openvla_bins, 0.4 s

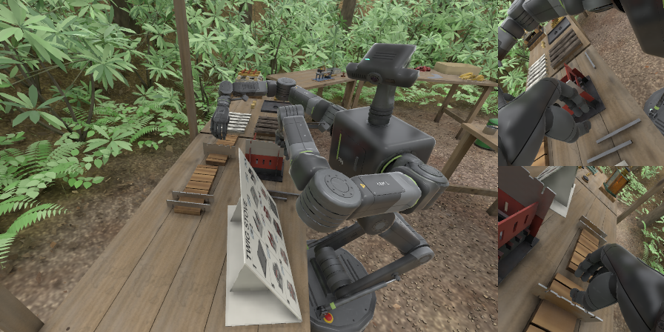R -122 -146 1107, -4 87 49, -15 48 -86, 20, tips 15 30 124, 21 64 125, 4 64 125, -13 65 121, -27 67 109. L 147 -43 858, -3 80 59, -17 58 -80, 13, tips 15 -33 124, 23 -60 125, 6 -61 126, -10 -40 66, -22 -39 59. Base. Camera 644, 4 -83 -56

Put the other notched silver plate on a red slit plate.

112 132 144 128 130 129 53 128 128 128 128 128 128 128 128 128 128 128 128 128 128 128 128 128 128 128 128 128 33 128 128 128 128 128 128 128 128 128 128 128 128 128 128 128 128 128 128
